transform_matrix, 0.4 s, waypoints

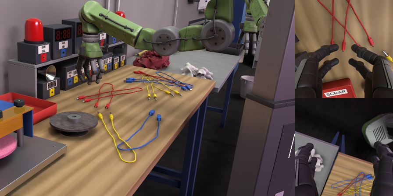R 441 -399 189, 0 0 -100, -87 50 0, 126, tips 18 -74 147, 18 74 147, -18 74 147, -18 -74 147. L 423 468 92, -1 -1 -100, -95 -33 1, 27, tips 18 23 147, 18 -19 147, -18 -19 147, -18 19 147. Base. Camera -746 958 461, 79 -52 -32, -52 -85 9
right matrix: -0.500 -0.866 0.000 0.441 -0.866 0.500 0.002 -0.399 -0.002 0.001 -1.000 0.189; gripper: 0.126; thumb: 0.018 -0.074 0.147; index: 0.018 0.074 0.147; middle: -0.018 0.074 0.147; ring: -0.018 -0.074 0.147
left matrix: 0.325 -0.946 -0.006 0.423 -0.946 -0.325 -0.013 0.468 0.010 0.010 -1.000 0.092; gripper: 0.027; thumb: 0.018 0.023 0.147; index: 0.018 -0.019 0.147; middle: -0.018 -0.019 0.147; ring: -0.018 0.019 0.147
base: 0.000 0.000 0.000

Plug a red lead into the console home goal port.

right matrix: -0.501 -0.866 -0.004 0.443 -0.866 0.501 -0.001 -0.398 0.003 0.003 -1.000 0.189
left matrix: 0.267 -0.964 0.004 0.463 -0.964 -0.267 -0.017 0.456 0.017 0.001 -1.000 0.069; gripper: 0.011; thumb: 0.018 0.019 0.147; index: 0.018 -0.020 0.147; middle: -0.018 -0.020 0.147; ring: -0.018 0.020 0.147
